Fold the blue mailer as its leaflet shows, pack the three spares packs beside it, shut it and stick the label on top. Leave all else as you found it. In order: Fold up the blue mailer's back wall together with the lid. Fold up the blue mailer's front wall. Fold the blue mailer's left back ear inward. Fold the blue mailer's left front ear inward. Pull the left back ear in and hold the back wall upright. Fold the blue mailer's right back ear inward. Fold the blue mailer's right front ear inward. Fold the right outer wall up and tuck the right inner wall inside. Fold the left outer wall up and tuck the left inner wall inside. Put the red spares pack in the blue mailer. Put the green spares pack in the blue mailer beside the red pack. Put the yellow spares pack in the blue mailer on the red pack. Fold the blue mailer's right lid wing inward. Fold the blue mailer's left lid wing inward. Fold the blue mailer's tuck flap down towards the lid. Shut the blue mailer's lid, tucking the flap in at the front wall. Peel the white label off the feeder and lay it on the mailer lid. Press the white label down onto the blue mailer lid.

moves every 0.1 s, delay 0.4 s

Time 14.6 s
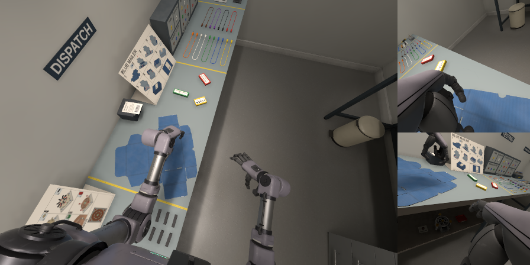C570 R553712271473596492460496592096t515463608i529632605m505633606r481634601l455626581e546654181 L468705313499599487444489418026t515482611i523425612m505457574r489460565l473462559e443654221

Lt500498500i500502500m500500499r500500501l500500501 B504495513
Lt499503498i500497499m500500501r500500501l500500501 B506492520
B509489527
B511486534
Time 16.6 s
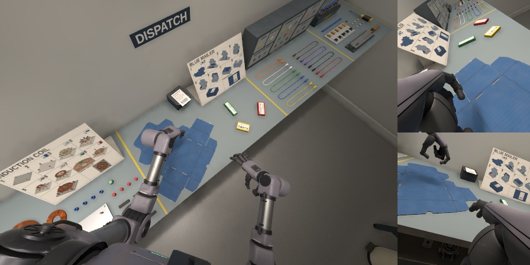C569 R554711279474596491454496589096t515463608i529632605m505633606r481634601l455626581e552653189 L466704316501599487449490415030t515484608i524423609m505456575r489460566l473462560e446653222

B529468586
B528469582
B527470579
B527470578
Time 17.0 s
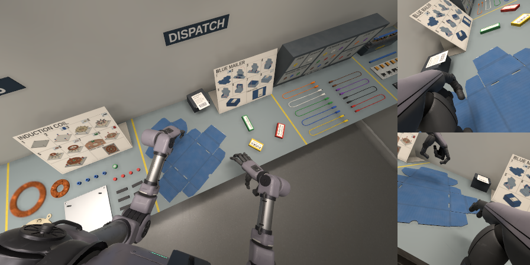C569 R553709284474596490451496587096t515463608i529632605m505633606r481634601l455626581e553651191 L464702318501599487452490413030t515484608i524423609m505456575r489460566l473462560e447651224

B525472573
B524473571
B522475566
B520477560
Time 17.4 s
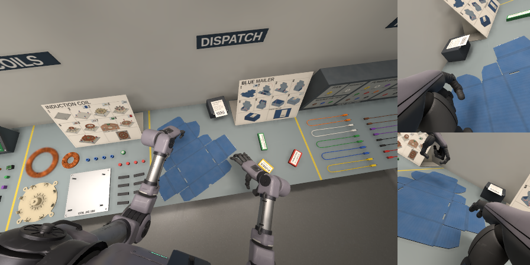C569 R554709277474596491455496589096t515463608i529632605m505633606r481634601l455626581e551652187 L466702315501599488448490415030t515484608i524423609m505456575r489460566l473462560e445652221

B519478557
B517480551
B515482546
B513484540
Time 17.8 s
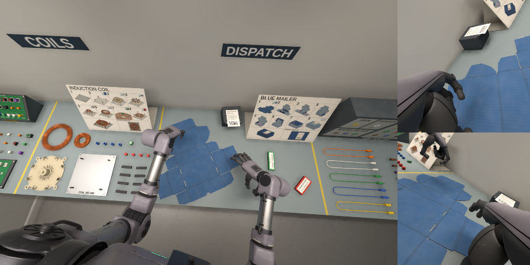C569 R556710278474596491455496589096t515463608i529632605m505633606r481634601l455626581e554652188 L468703315500599487448489415030t515484608i524423609m505456575r489460566l473462560e448652222

B511487533
B508490526
B506493519
B504495512
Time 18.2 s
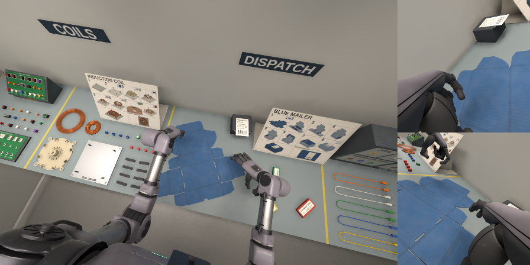C569 R554711277473596491457496590096t515463608i529632605m505633606r481634601l455626581e550654187 L467704316500599488446490416030t515484608i524423609m505456575r489460566l473462560e445654223

B502497506
hold
hold
hold
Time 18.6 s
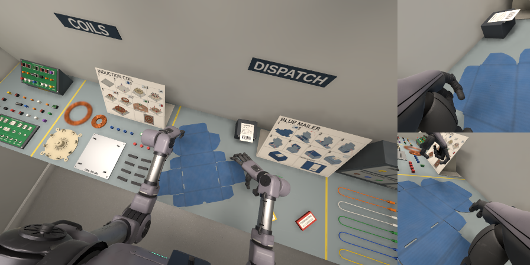C569 R555710275473596492460496591096t515463608i529632605m505633606r481634601l455626581e548652184 L469703316500599488444489418030t515484608i524423609m505456575r489460566l473462560e444652224

hold
R500503500t500499499i500498502m500499501r500499501l500499502
R500506501t500502501i499495505m500495505r501495505l501496505
R500507501t500506503i499492507m500492507r501492508l502493508
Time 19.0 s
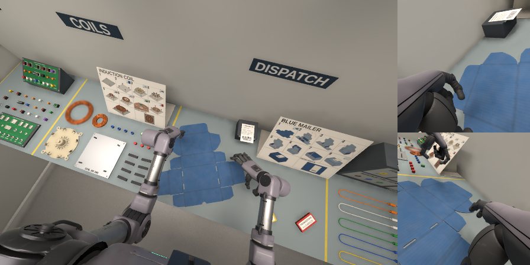C569 R555710274473596493460496592096t515463608i529632605m505633606r481634601l455626581e548652184 L469703316500599487444489418030t515484608i524423609m505456575r489460566l473462560e444652224

R500507501t500508508i499490509m500490509r501489509l502492510
R500508500t500511509i499489509m500489509r501489509l502492509
R500508501t500512507i499488508m500489508r501489508l502492508
R501507501t500512505i499488507m500488507r501489508l502491508
R501507501500499500500t500509504i499489507m500489507r501489507l502490507
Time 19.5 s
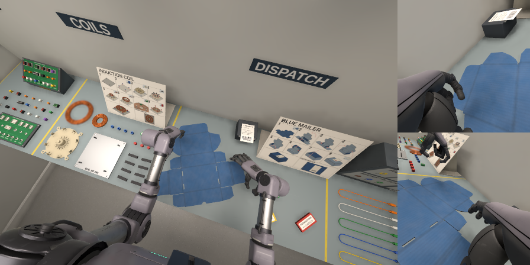C569 R555712274473596492460496592096t515468611i528625612m505626612r482626609l456619589e548652185 L469703316500599488444489418030t515484608i524423609m505456575r489460566l473462560e444652224

R501507501t500505502i499489506m500489505r501489505l502490507
R500507501t500502501i499489504m500489503r501489503l502491506
R500507501t500501500i499489502m500488501r501489501l502492505
R500507501t500504502i499490500m500489500r501489500l502492504
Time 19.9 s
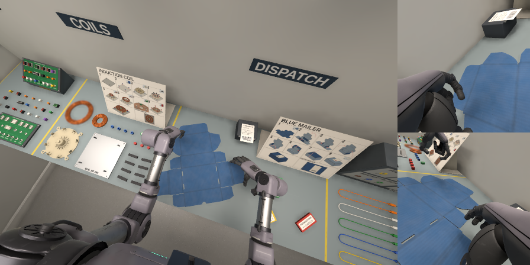C569 R555715274473596492460496592096t515480619i527612620m505613621r483614618l459610598e548652186 L469703316500599488444489418030t515484608i524423609m505456575r489460566l473462560e444652224

R500507500t500506503i499491500m500489500r501489500l501493503
R500508500t500509503i499491500m500490500r501490500l501493503
R500508501t500510502m500495500r501494500l501495502
R500507501t500509501i500495500m500495500r500495500l501495501
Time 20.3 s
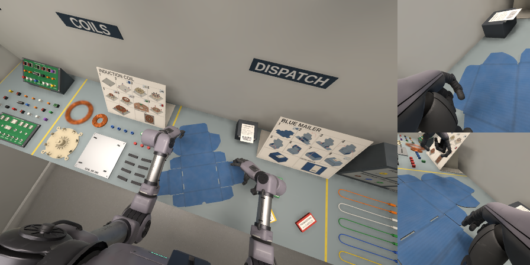C568 R555719276473596492459496591096t515484621i525598626m505599625r484600622l461599605e549653189 L469703317500599487444489418030t515484608i524423609m505456575r489460566l473462560e445653225

R500509501t500508500
R500511500t500509500i500498500
R501513500t500504500m500499500
R500513500t500508501i500495500m500497500
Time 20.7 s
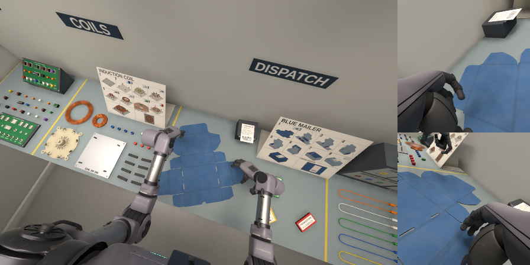C569 R555722275473596492459496591079t515495624i524588625m505589625r485589621l463589609e549652188 L469703316500599487444489418030t515484608i524423609m505456575r489460566l473462560e444652224

R500508500t499501500i500499500m500499500
Rt499504500i500501500m500501500
R500506498t499503500m500501500
Rt499502500i500501500
